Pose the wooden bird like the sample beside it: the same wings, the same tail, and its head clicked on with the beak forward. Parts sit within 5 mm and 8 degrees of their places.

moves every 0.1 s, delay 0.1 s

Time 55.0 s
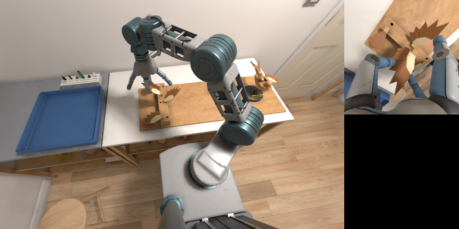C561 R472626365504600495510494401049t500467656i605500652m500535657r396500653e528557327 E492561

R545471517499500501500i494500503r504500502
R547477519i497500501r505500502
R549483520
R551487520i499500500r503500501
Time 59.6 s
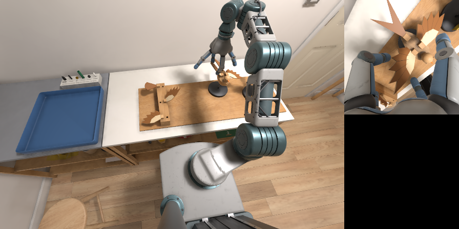C561 R560629400501600492510492401079t500450657i611500648m500548657r389500648e573568340 E492561

Rt500500501r492500493
R500495500i505500496r494500495
R500486500
R500474498502500500500e495477488
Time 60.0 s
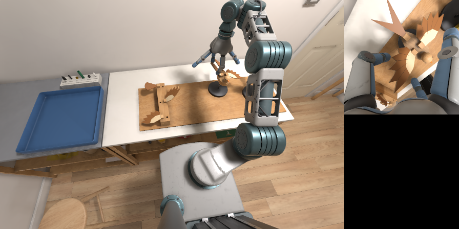C561 R560627400501600492510492401082t500449658i623500639m500550657r377500639e573567340 E492561

R500464493505500500500r499500499
R502458485509500501500
R504457477513500501500
R506460469516500502500
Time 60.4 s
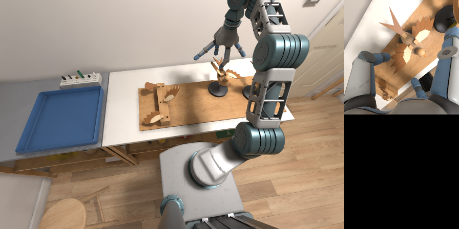C561 R560612396500600501510501400082t500449658i624500638m500550657r376500638e573558332 E492561

R506462463517500502500
R506468461517500502500
R505477461516500502500
R504489465513500502500
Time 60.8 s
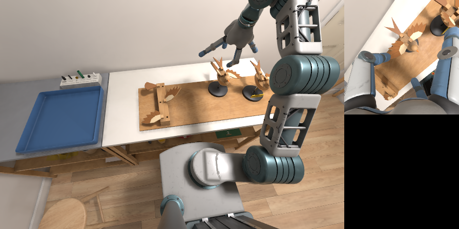C561 R563597383499596526509526404082t500449658i624500638m500550657r376500638e578558311 E492561

R503501472509500502500e495519465
R501508484504500502500e495514478
R501507493501500501500
hold
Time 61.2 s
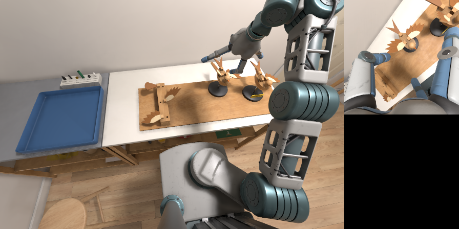C561 R564596373497592538508538408082t500449658i624500638m500550657r376500638e577565296 E492561

R500501500
hold
hold
hold
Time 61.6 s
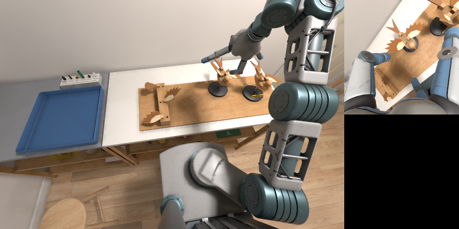C561 R564597373497593538508538408082t500449658i624500638m500550657r376500638e577565295 E492561

hold
hold
hold
hold
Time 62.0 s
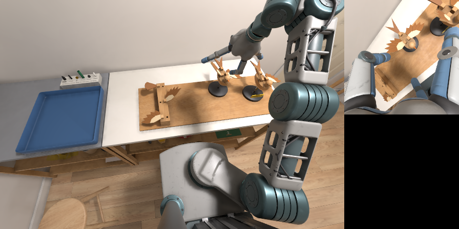C561 R564597373497593537508538408082t500449658i624500638m500550657r376500638e577565295 E492561

hold
hold
hold
hold
